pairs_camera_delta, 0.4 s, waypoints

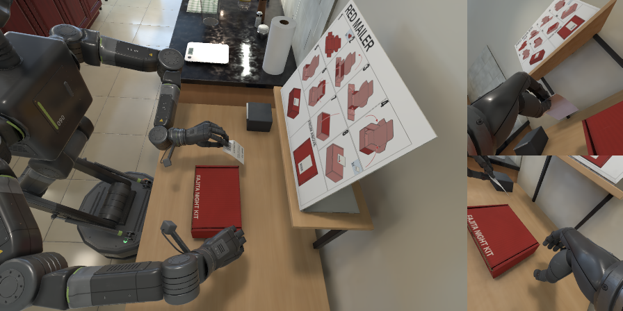R -37 242 668, -8 35 94, 84 -48 25, 60, tips 15 9 124, 21 84 126, 4 84 125, -13 85 122, -27 87 109. L -32 -42 838, 83 27 48, -55 46 69, 0, tips 15 -41 123, 20 -51 125, 5 -52 125, -12 -46 120, -27 -50 110. Base. Camera 1647, 7 -56 -82

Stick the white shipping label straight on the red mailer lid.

R: position x=+13 y=-11 z=+7 rotation rx=-10.0 ry=-10.5 rz=-12.1 grip=+1 thumb thumb_x=+0 thumb_y=+0 thumb_z=+0 index index_x=+0 index_y=+0 index_z=+0 middle middle_x=+0 middle_y=+0 middle_z=+0 ring ring_x=+0 ring_y=+0 ring_z=+0 little little_x=+0 little_y=+0 little_z=+0 | L: position x=-19 y=+74 z=-52 rotation rx=+0.2 ry=-0.2 rz=-0.1 thumb thumb_x=+1 thumb_y=-11 thumb_z=-4 index index_x=+0 index_y=+9 index_z=-3 middle middle_x=+0 middle_y=+3 middle_z=-1 ring ring_x=+0 ring_y=+0 ring_z=+0 little little_x=+0 little_y=+0 little_z=+0 | base forward=+0 left=+0 turn_left=+0.0
